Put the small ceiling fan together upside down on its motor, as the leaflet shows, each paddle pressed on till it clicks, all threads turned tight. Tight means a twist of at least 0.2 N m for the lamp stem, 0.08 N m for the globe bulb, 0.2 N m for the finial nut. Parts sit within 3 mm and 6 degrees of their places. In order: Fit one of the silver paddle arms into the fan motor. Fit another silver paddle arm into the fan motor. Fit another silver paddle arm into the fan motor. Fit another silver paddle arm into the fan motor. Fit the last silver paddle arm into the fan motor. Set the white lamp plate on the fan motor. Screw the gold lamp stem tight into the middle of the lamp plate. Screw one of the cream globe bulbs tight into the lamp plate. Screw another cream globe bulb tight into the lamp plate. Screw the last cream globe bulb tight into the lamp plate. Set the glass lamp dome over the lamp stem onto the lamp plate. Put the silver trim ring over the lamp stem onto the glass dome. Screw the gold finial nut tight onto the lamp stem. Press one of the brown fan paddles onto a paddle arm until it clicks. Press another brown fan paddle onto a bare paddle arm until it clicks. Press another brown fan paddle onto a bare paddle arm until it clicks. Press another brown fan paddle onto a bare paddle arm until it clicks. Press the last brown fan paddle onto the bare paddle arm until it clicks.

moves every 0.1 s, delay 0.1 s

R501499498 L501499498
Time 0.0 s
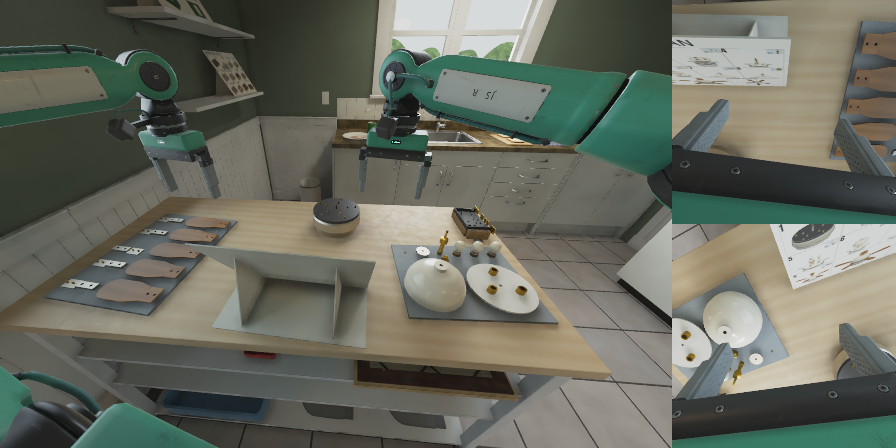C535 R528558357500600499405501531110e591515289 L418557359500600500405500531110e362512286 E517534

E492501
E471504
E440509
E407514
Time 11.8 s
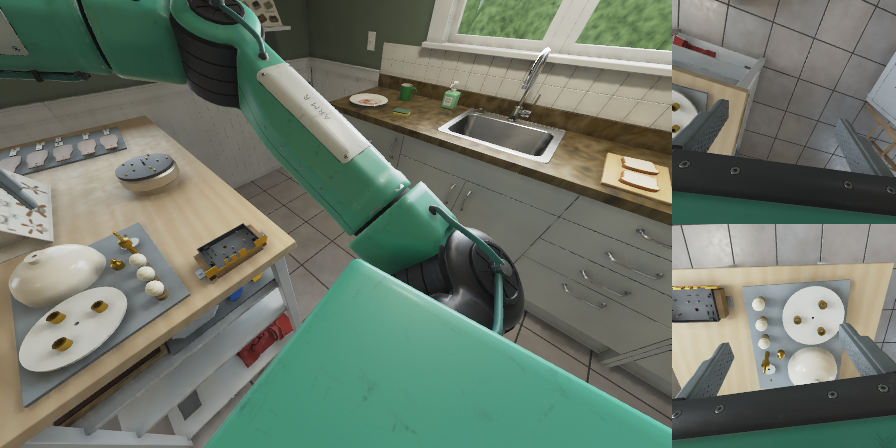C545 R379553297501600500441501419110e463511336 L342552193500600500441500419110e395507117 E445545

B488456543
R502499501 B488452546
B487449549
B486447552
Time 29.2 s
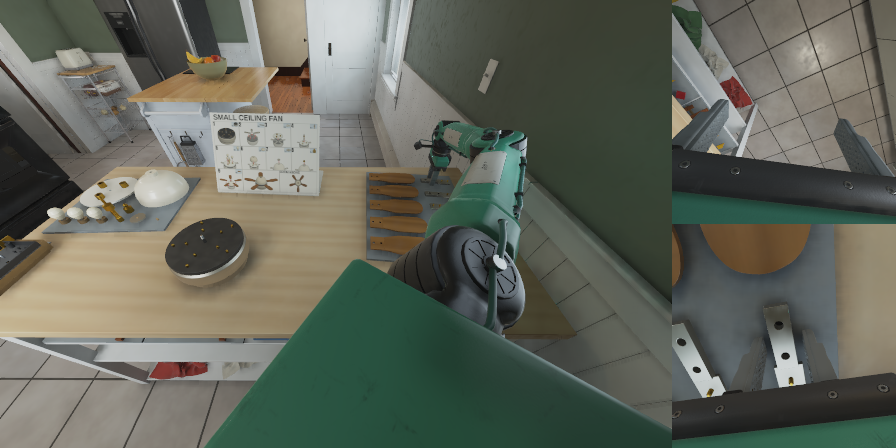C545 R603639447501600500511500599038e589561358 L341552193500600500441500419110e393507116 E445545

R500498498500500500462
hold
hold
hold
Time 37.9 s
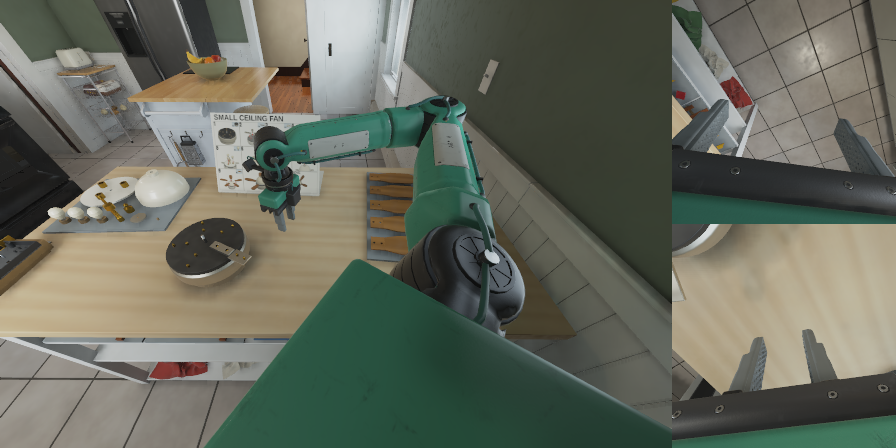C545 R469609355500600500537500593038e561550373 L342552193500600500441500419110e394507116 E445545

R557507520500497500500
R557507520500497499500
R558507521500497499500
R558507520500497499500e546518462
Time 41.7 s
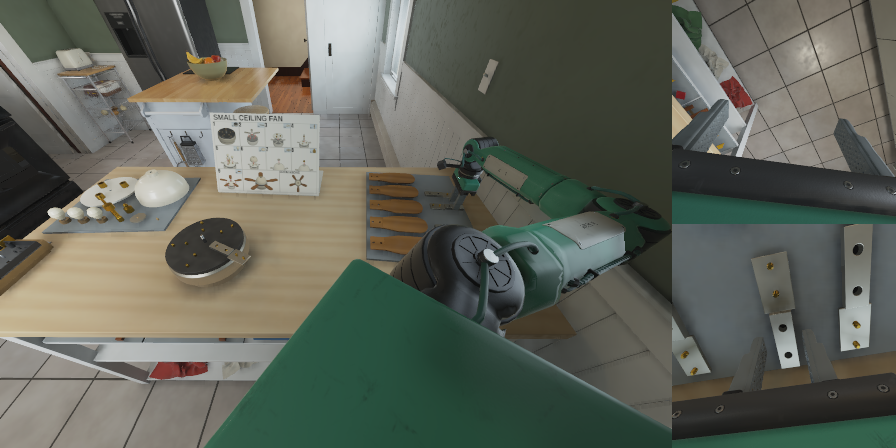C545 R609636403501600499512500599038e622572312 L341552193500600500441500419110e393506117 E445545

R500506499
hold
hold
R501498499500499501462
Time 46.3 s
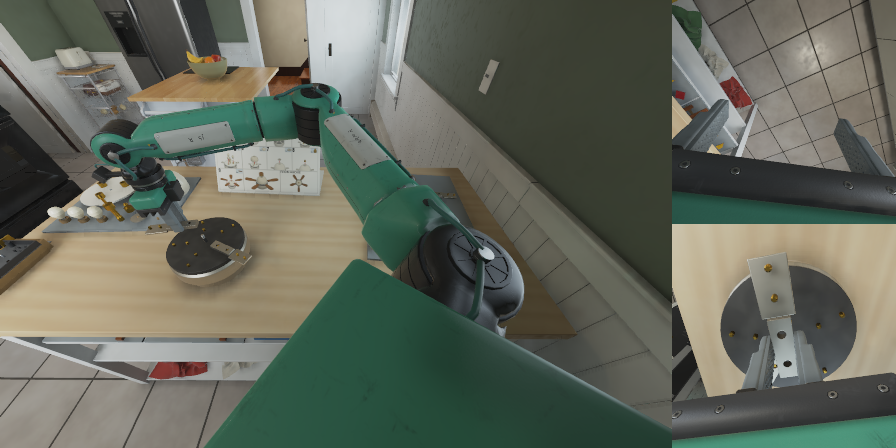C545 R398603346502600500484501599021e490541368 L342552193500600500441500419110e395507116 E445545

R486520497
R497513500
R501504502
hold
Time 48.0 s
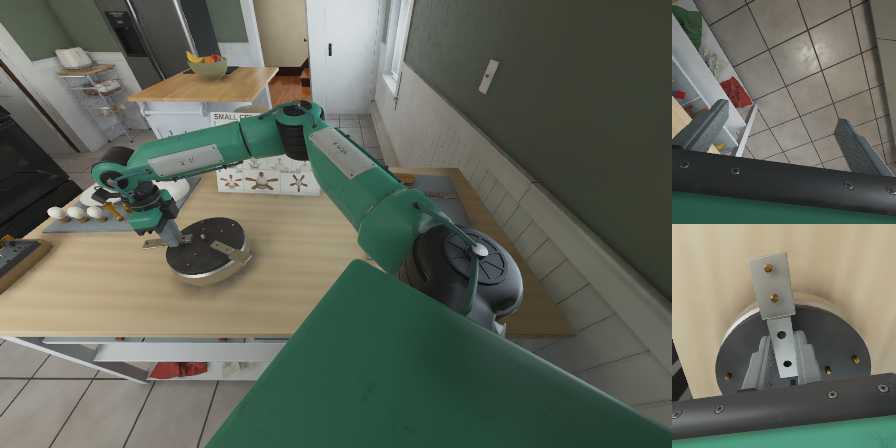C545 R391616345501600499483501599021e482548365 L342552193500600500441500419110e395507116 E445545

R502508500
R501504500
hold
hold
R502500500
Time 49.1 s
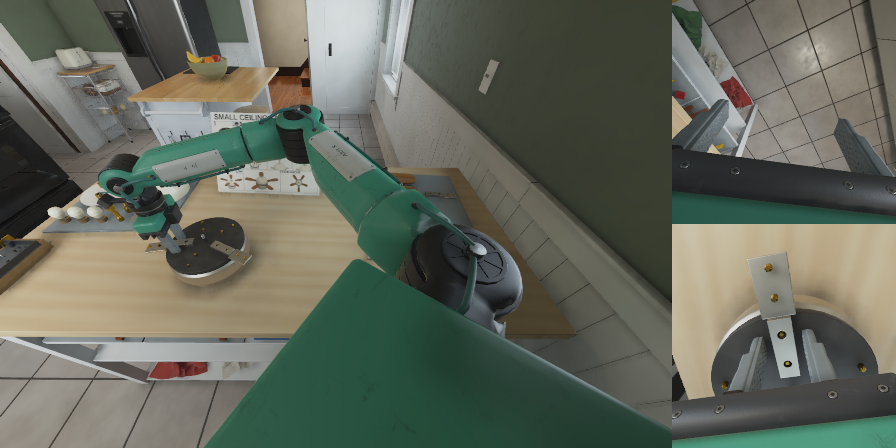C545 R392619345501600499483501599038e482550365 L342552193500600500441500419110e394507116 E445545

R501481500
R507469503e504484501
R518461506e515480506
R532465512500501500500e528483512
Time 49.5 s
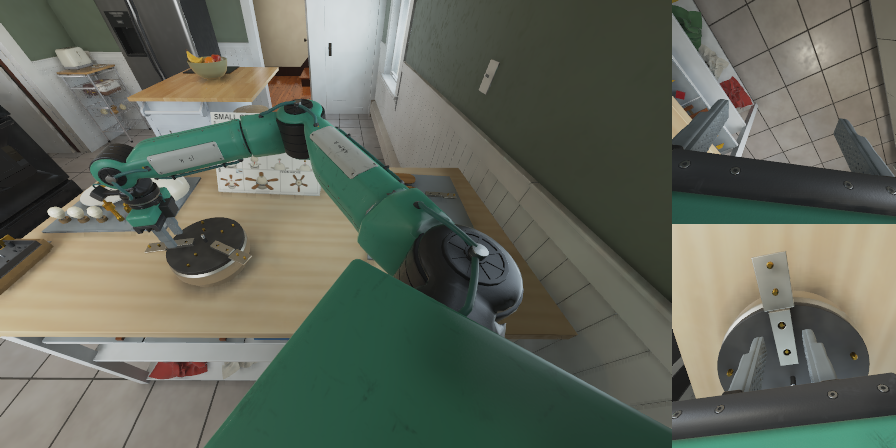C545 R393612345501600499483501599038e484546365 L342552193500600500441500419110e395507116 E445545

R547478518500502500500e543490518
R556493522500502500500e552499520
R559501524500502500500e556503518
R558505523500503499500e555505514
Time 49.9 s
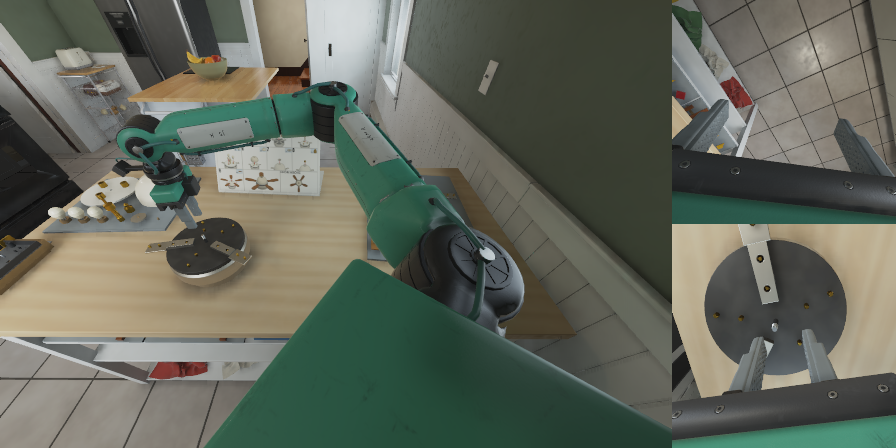C545 R411602352500600500485500599038e502542372 L342552193500600500441500419110e394507116 E445545

R558506523e557507511
R557507522500502499500e556508507
R558508522499503499500e556508503
R557508522
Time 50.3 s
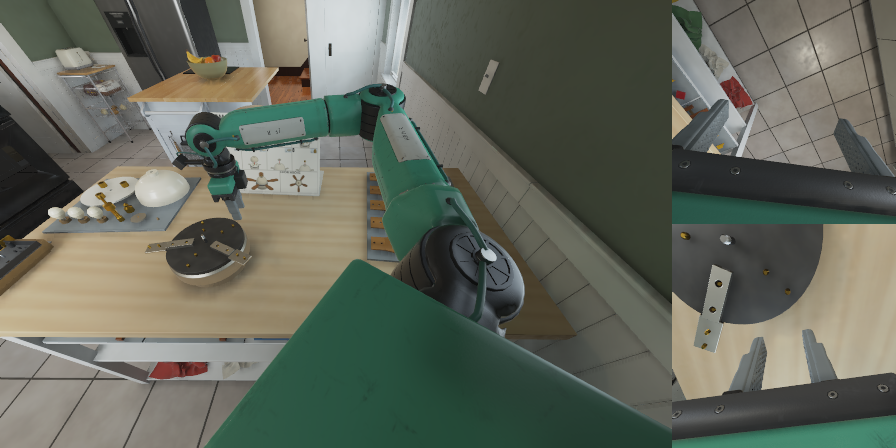C545 R436604362500600500489500599038e528544377 L342552193500600500441500419110e394507116 E445545

R558507522500502500500
R558507522501502500500
R558507522500502500500
R558507522500503499500
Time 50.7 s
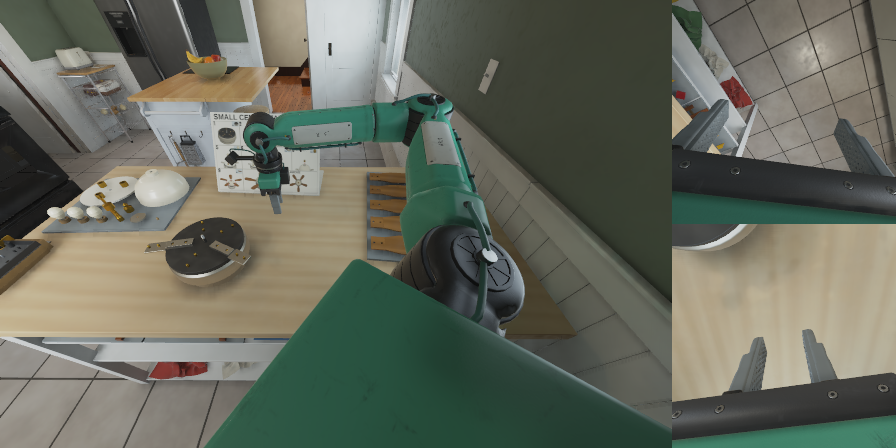C545 R460608371500600499492501600038e554549374 L342551193500600500441500419110e394507116 E445545

R558507522
R556507522500502499500
R557507522500502500500
R558506522500502500500
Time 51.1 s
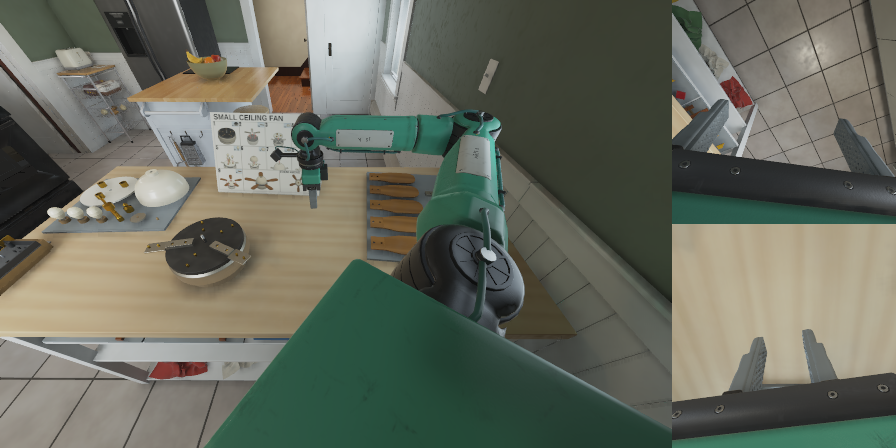C545 R485611380500600499495501600038e577555366 L342551193500600500441500419110e394507116 E445545

R557506522501503499500
R556507521e535511472
R556507521500502500500e532513472
R556507521500502500500e528511473
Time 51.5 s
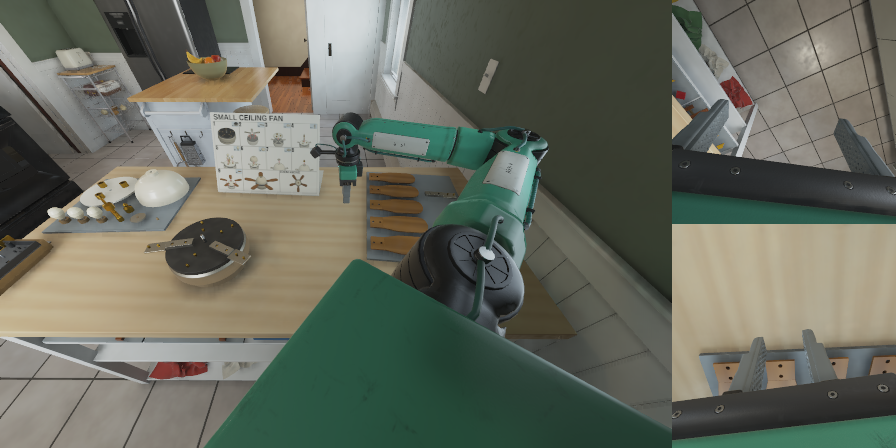C545 R511614390501600499498501600038e596560353 L341551193500600500441500419110e394506117 E445545

R557507522500502500500e526509473
R557506522500503499500e521508476
R557506521501503499500
R557507521501502500500
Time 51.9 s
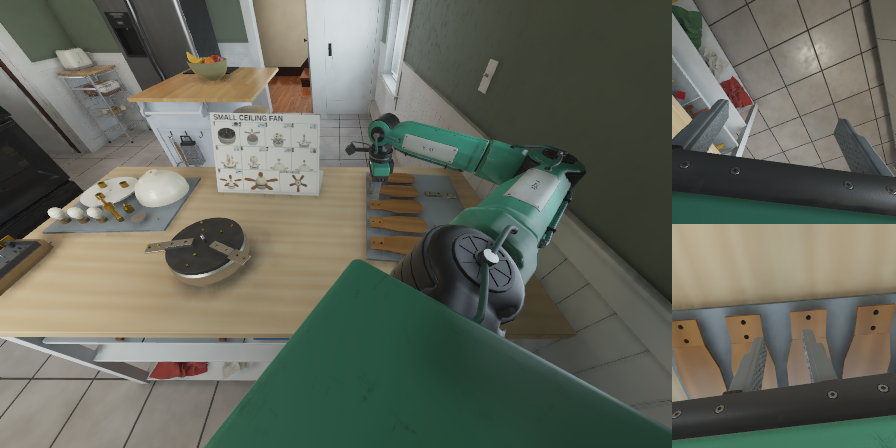C545 R539618401500600499503501600038e609565338 L341552193500600500441500419110e393507117 E445545

R557507521500502500500e512503484
R557506521500502499500e509504487
R557506522501502499500e507504489
R557506522501502500500e505502492
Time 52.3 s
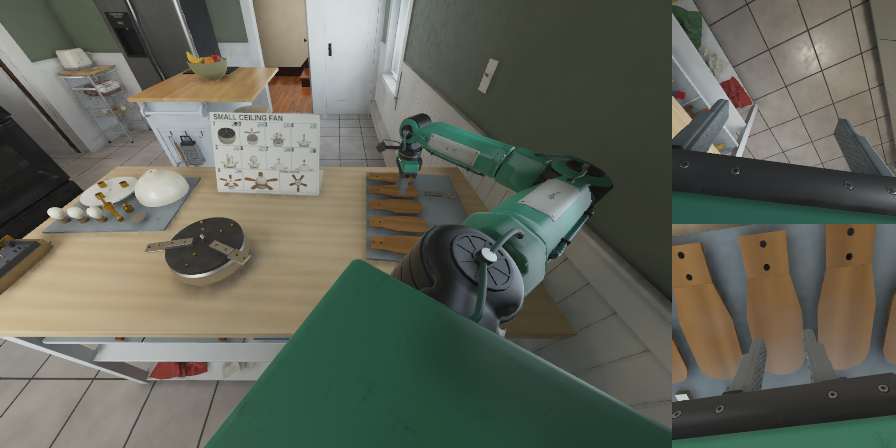C545 R564621410500600499505501600038e614566331 L341551193500600500441500419110e393506117 E445545

R556507521501503500500e503501495
R552506520
R548505519500502499500e498500502
R541504516
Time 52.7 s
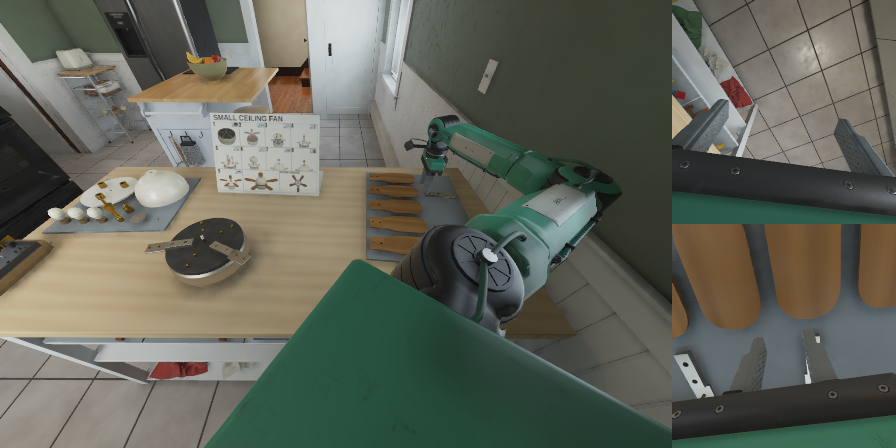C545 R585624418500600499508501600038e614567330 L341552193500600500441500419110e393506117 E445545

R531503512501501500500
R519501508501501500500
R509499503
hold
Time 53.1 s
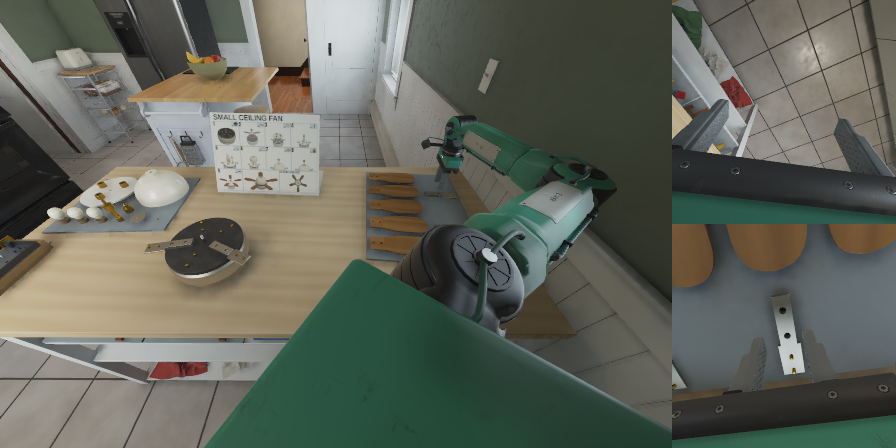C545 R600626424500600499511501599038e613566332 L341551193500600500441500419110e393506117 E445545

hold
hold
hold
hold
R499499497
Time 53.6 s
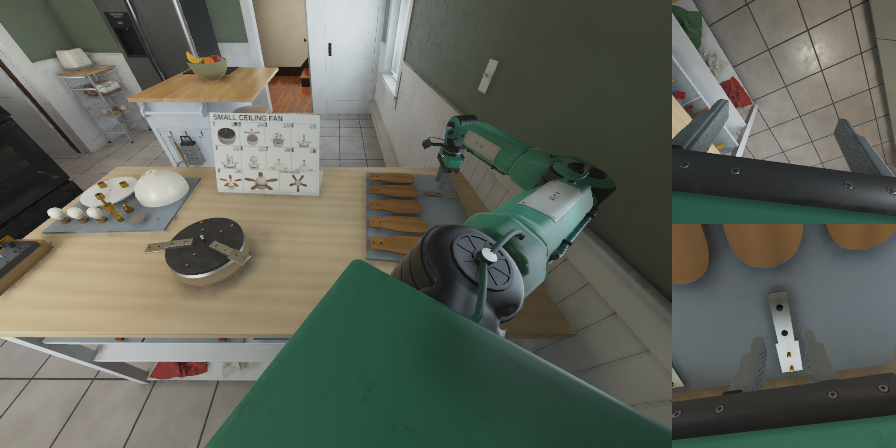C545 R600626424500600499511501599038e613566332 L341551193500600500441500419110e393506117 E445545

hold
hold
hold
R500507499
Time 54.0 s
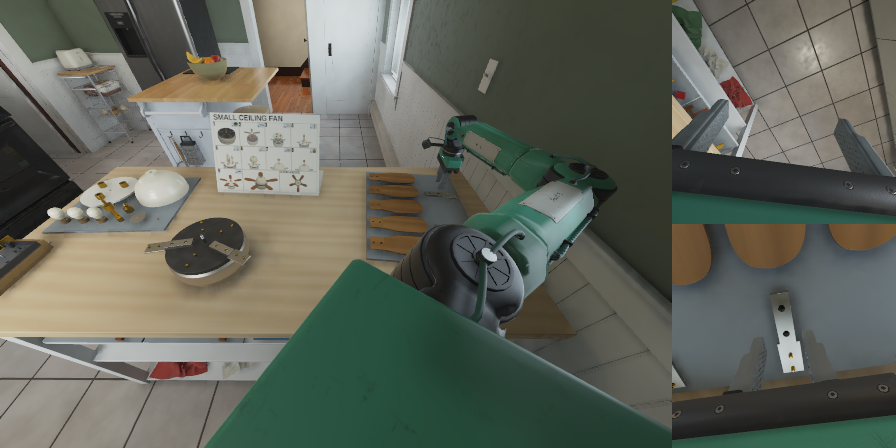C545 R600626423500600499511501599038e613566332 L341551193500600500441500419110e393506117 E445545

R500515499
R500520499e498506502
R500521499501500500500
R501518499
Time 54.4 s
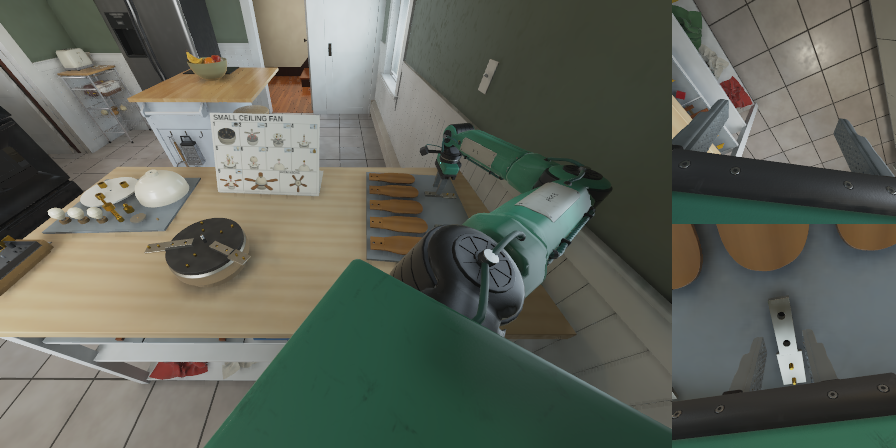C545 R600634423500600499511501599038e613568332 L341552193500600500441500419110e393507117 E445545

R501514499
R500506499
hold
hold
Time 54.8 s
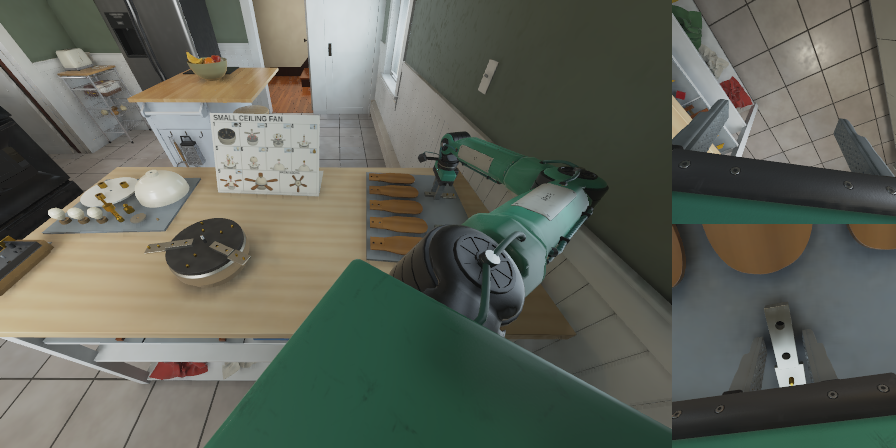C545 R600639423500600500511500599038e612568332 L341552193500600500441500419110e393507117 E445545

R500499498500500500462
hold
hold
hold
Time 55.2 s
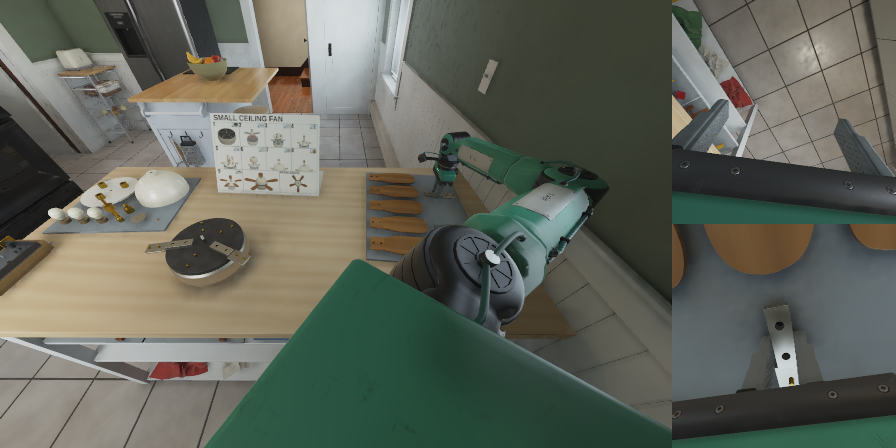C545 R600639423500600500511500599021e612568332 L341552193500600500441500419110e393507117 E445545

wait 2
R500486499
R498473498e502499498
R487467494500498500500
R473468489500496500500
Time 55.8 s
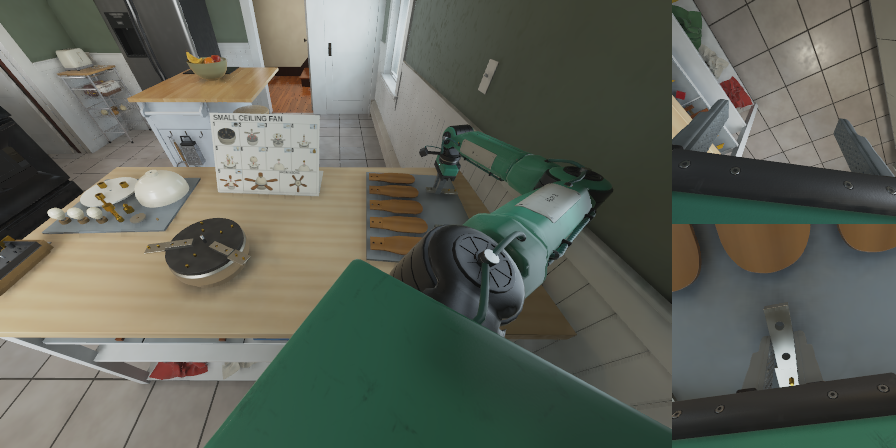C545 R597630422500600500510500600021e613568331 L341552193500600500441500419110e393506117 E445545

R457476483500494500500e503497496
R446486479500492500500e501499499
R442490478500491500500e498501503
R441491477499492500500e496499506
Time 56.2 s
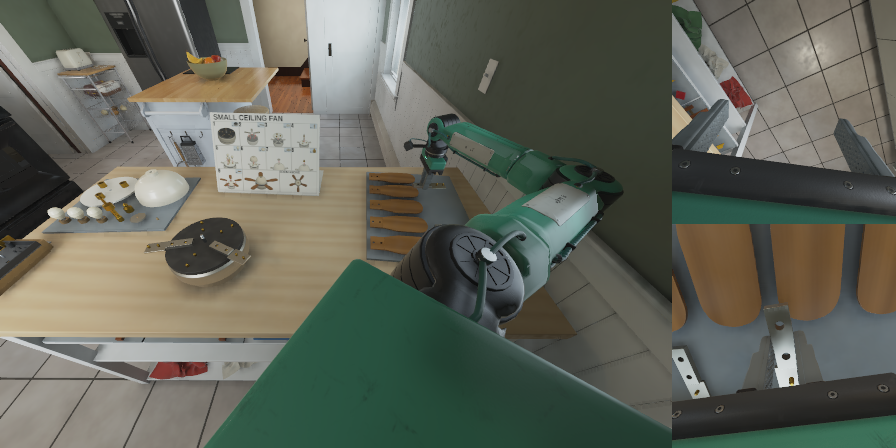C545 R575622415501600501498499600021e614567330 L341551193500600500441500419110e393506117 E445545

R442492477499492500500e493497511
R440492477500491501500e490497515
R441491478500491501500e488497517
R440491477500491501500e484496521
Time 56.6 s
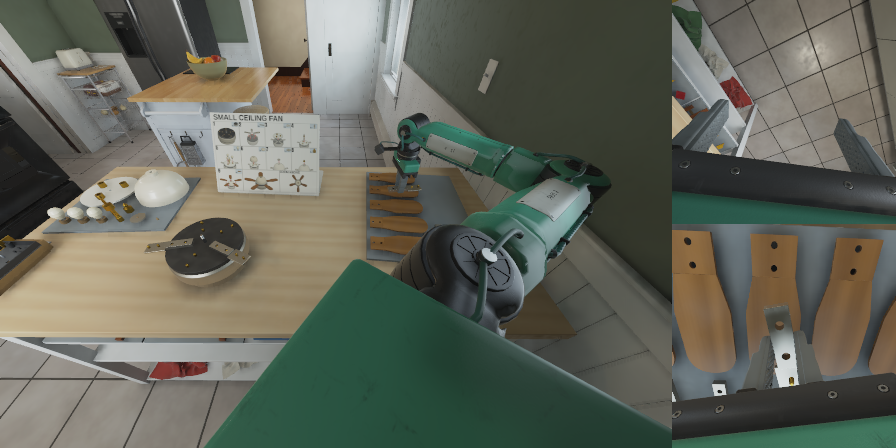C545 R553620407501600500487500599021e612566334 L341552193500600500441500419110e393506117 E445545

R441492477499492501500e481495524
R441492477499492500500
R442491478500491500500
R441491477500491501500
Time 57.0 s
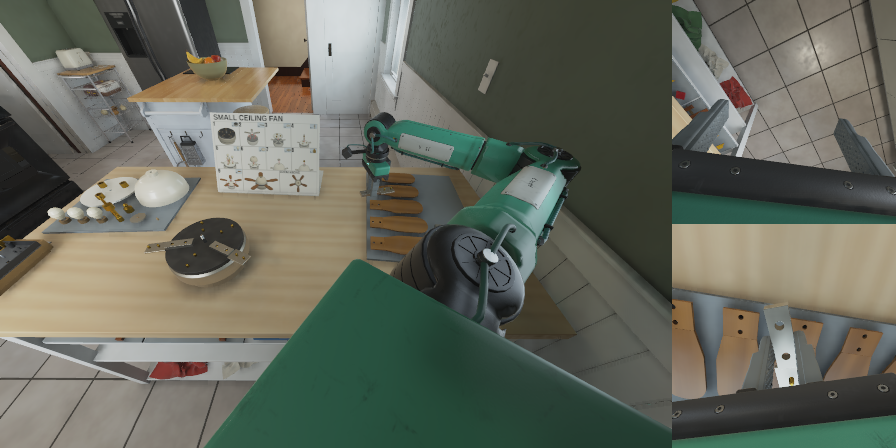C545 R527616398501600500475500597021e605563344 L341552193500600500441500419110e393507117 E445545

R441492477500492501500
R442492477500492500500
R442491477500491501500
R441491477500491501500
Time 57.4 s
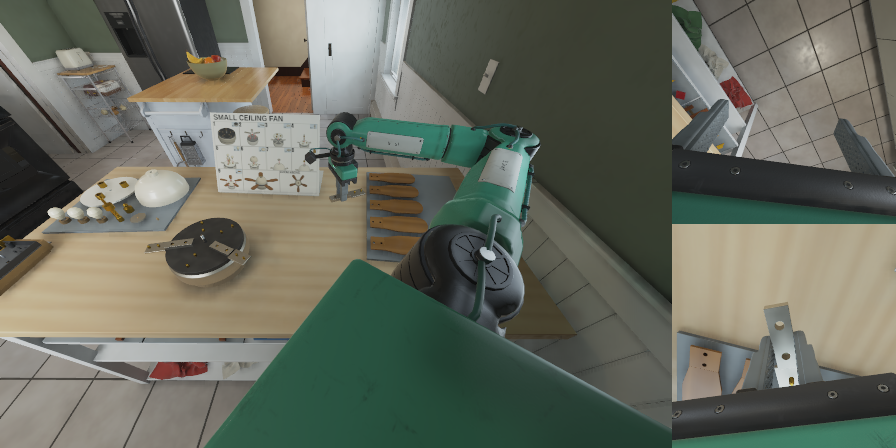C545 R497613387501600500461500592021e586557360 L341552193500600500441500419110e394506117 E445545

R442491478499492500500
R442491477499492500500e447486525
R443491478500491501500e445484521
R442491477500491501500e443485518
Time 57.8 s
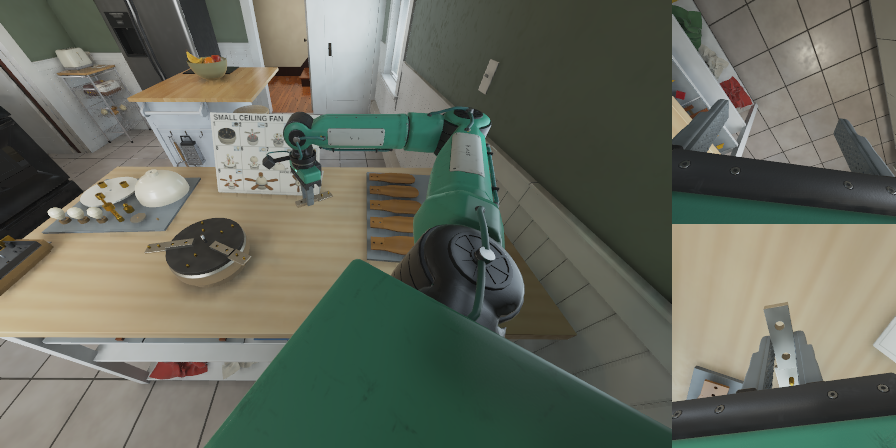C545 R472610378501600499449501586021e564551371 L342552193500600500441500419110e394507116 E445545

R442492477500492501500e441486514
R442493478500492501500e439488510
R442495478500491501500
R443499477500491500500
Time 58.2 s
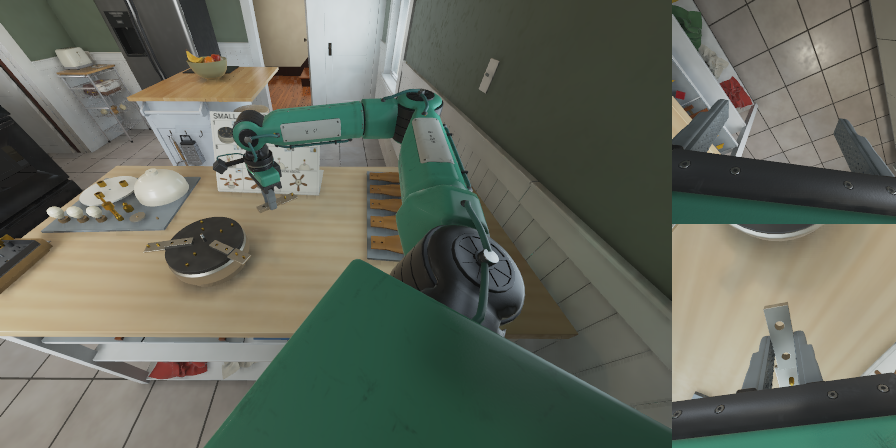C545 R449606370501600499440501580021e545546376 L342551193500600500441500419110e394506116 E445545

R446503478501492501500
R452506481500493501500
R463505486500494501500
R474504490500496501500
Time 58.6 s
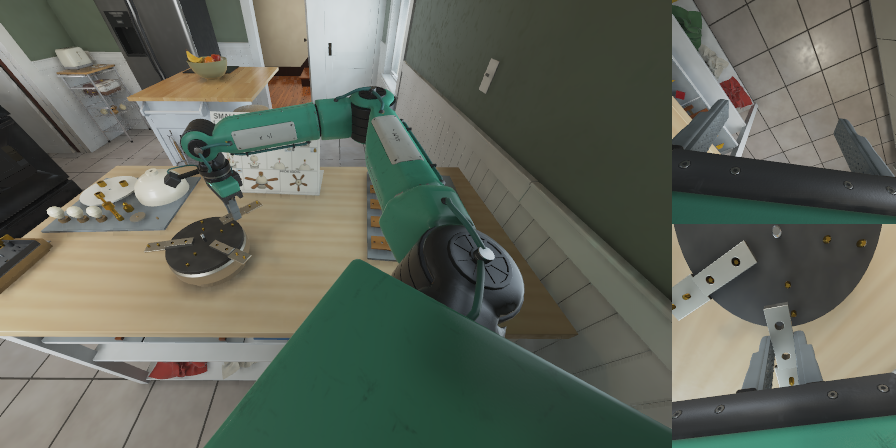C545 R426608361501600499431501572021e520545376 L342551193500600500441500419110e394506116 E445545

R488502495
R498500499
R502499500
hold
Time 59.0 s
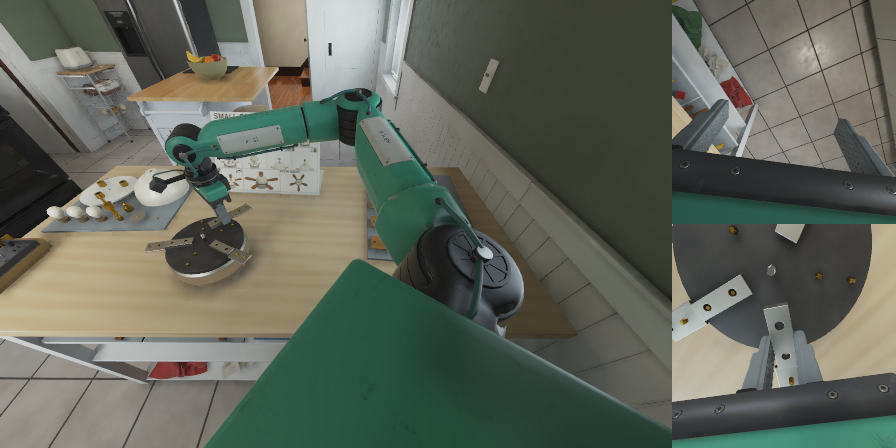C545 R421609360500600499429501570021e512545375 L342551193500600500441500419110e394506116 E445545

hold
hold
R502499501
R502499502
hold
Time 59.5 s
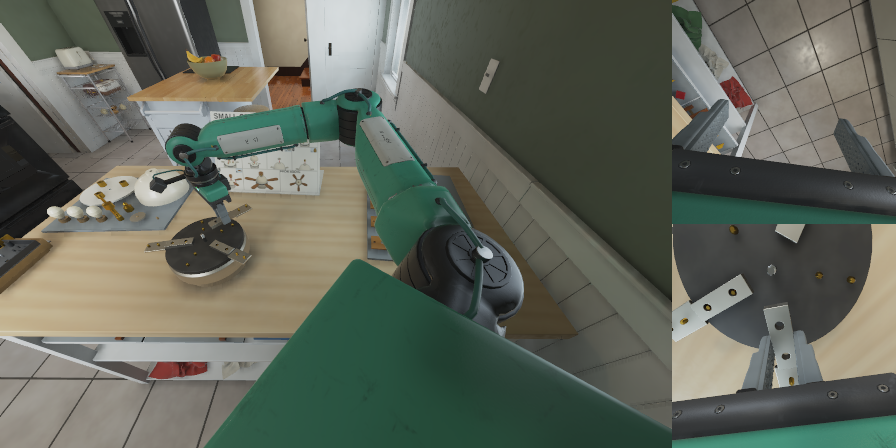C545 R421609360500600499429501570021e513545375 L342551193500600500441500419110e394506116 E445545

hold
hold
R501507499
R501514499501500500500
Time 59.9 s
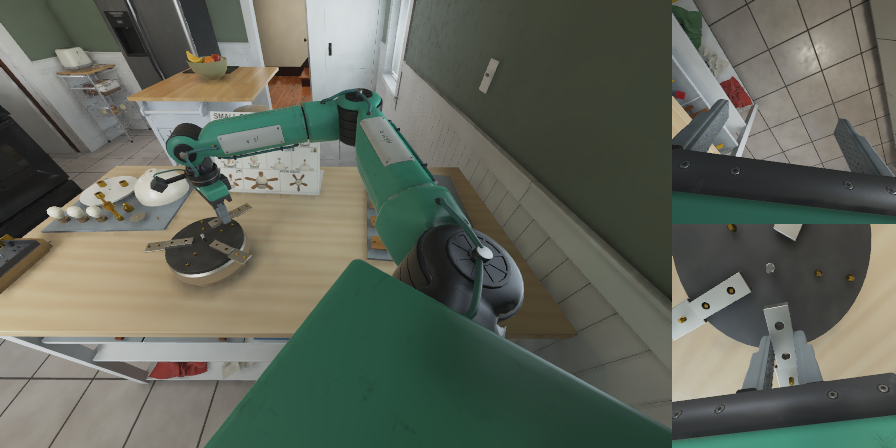C545 R421610360500600499429501570021e513546375 L342551193500600500441500419110e394506116 E445545

R502516500
R501513500
R501510500
R501509500e498502500
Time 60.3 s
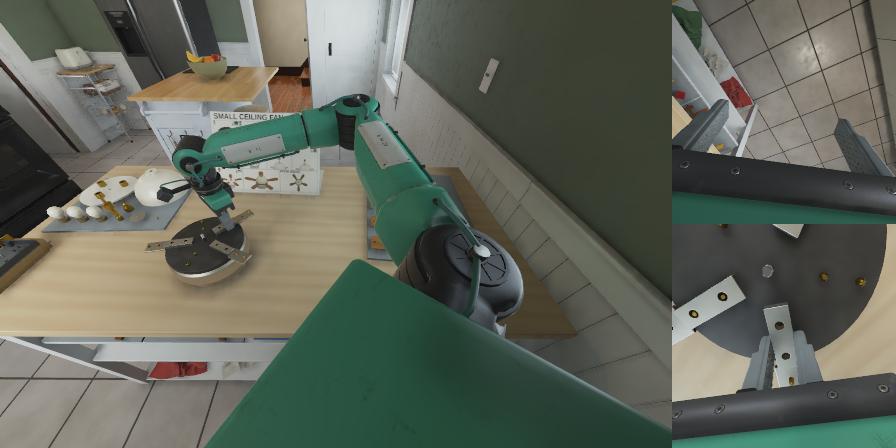C545 R421617360500600500429500570021e512549375 L342551193500600500441500419110e394506116 E445545

Re498500500
hold
hold
hold
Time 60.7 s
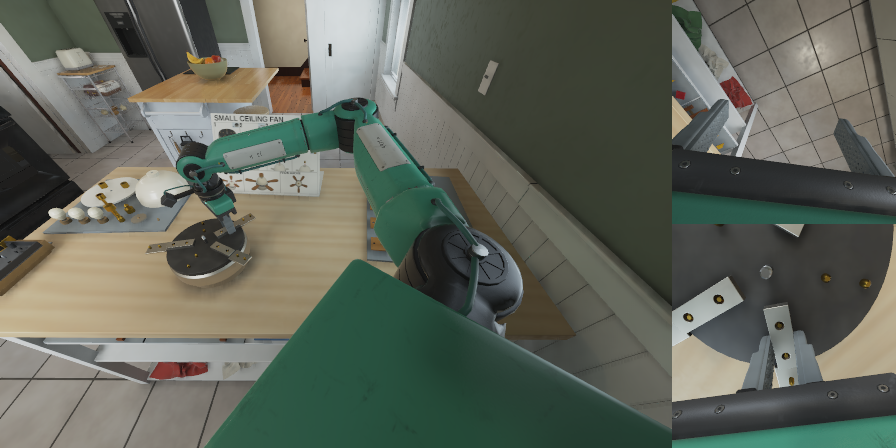C545 R421620360500600500429500570021e512550376 L342553193500600500441500419110e394507116 E445545

R501500500500500500517
hold
hold
R502500499
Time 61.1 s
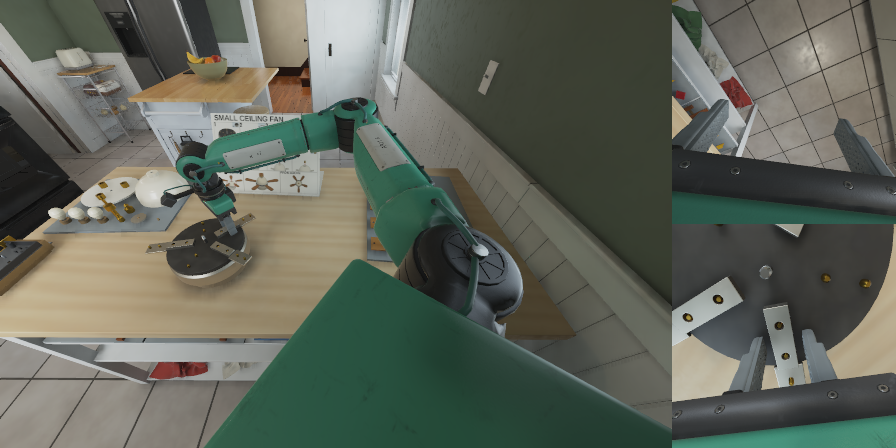C545 R421620360500600500429500570038e512550376 L342552193500600500441500419110e394507116 E445545

R502498499
R501488500
R503476501
R511468504
R522467509500502500500
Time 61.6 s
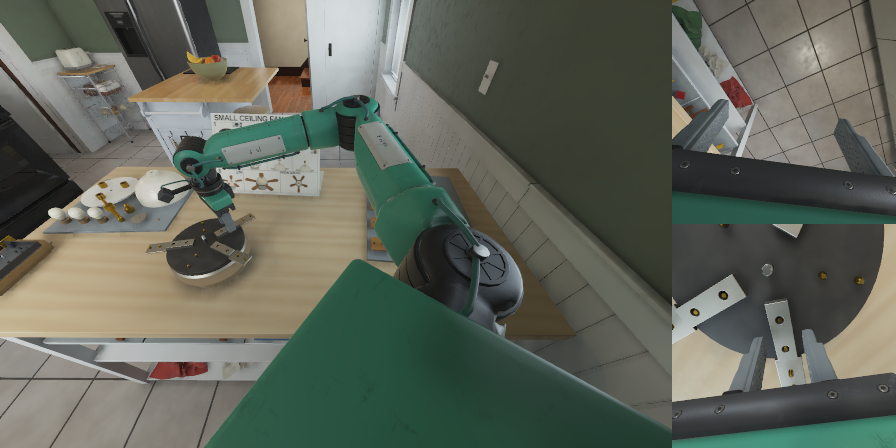C545 R421615360500600500429500570038e513548376 L342552193500600500441500419110e394507116 E445545

R537478517500503500500
R550493524500504500500e550501504
R556501527500504500500e554502501
R556502526499504500500
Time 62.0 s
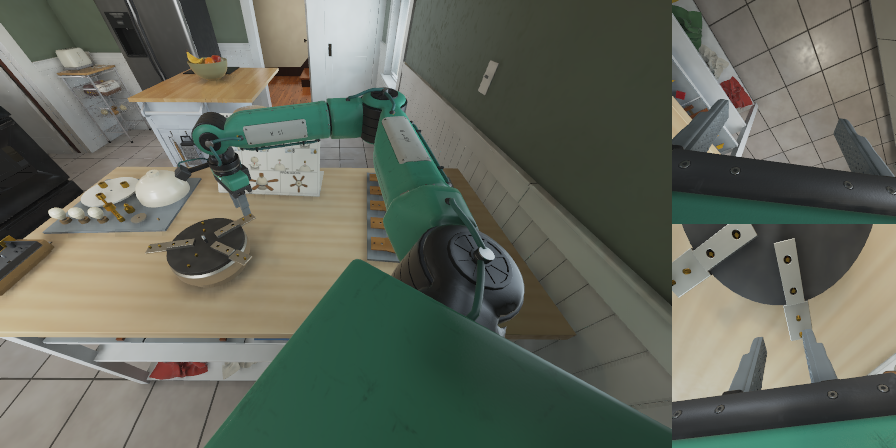C545 R439605369500600501433500574038e535545377 L342552193500600500441500419110e394507116 E445545

R556502526499504500500
R555503526500504499500
R556504526500504499500
R555504526500504499500
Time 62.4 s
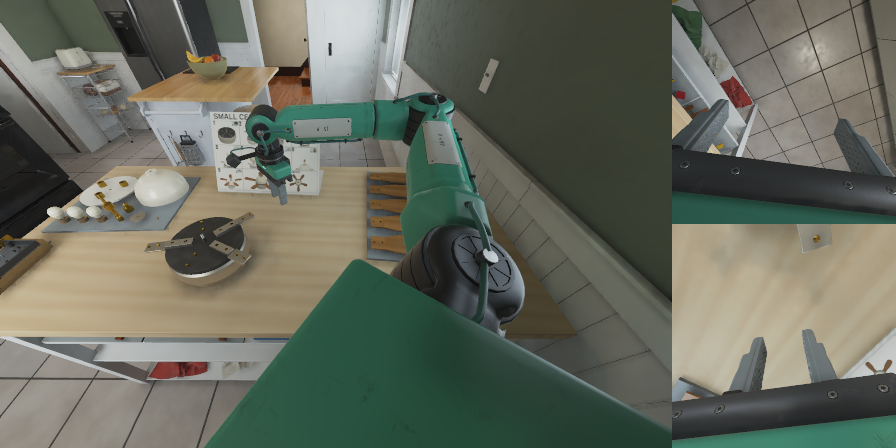C545 R463606380500600500437500578038e560550373 L342551193500600500441500419110e394506116 E445545

R555504526500504500500
R555504526501505500500
R555504525501505499500
R555504525500504499500
